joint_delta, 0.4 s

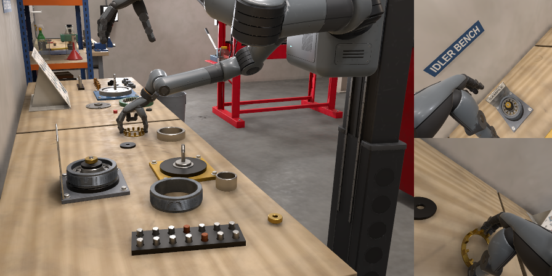R joints 15 46 -21 73 36 -43 23, 616 -474 19, 0 -1 -100, 98 -18 0, 77, tips 17 0 123, 28 93 125, 6 93 124, -13 40 67. L joints 73 44 -50 109 53 -97 69, 605 39 411, 0 0 -100, -100 0 0, 96, tips 17 13 122, 29 -106 123, 6 -107 125, -18 -107 121. Torso joints 786. Camera 574 1158 492, -15 -94 -30, -99 15 0

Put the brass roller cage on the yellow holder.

R500500500500500500500483t500511501i500496501m500497500r500500495
